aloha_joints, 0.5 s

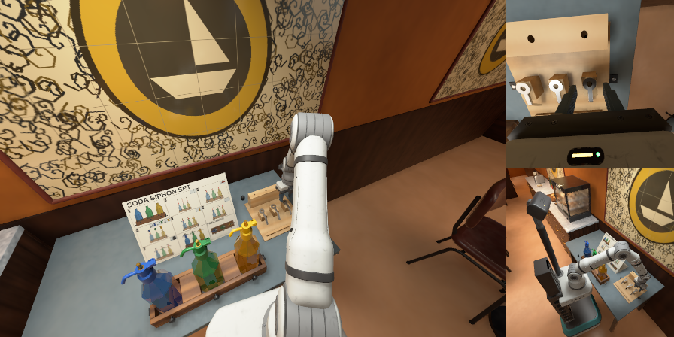R joints 23 49 98 0 32 -33, 577 -221 826, 1 0 -100, 16 -99 1, 46. Torso joints 538. Base. Camera 5 126 1578, 73 -21 -65, -28 -96 0
[0.405, 0.859, 1.712, 0.002, 0.559, -0.572, 0.42, 0.538, 0.000, 0.000, 0.000]

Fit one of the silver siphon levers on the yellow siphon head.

[0.404, 0.888, 1.708, 0.002, 0.534, -0.562, 0.42, 0.538, 0.000, 0.000, 0.000]
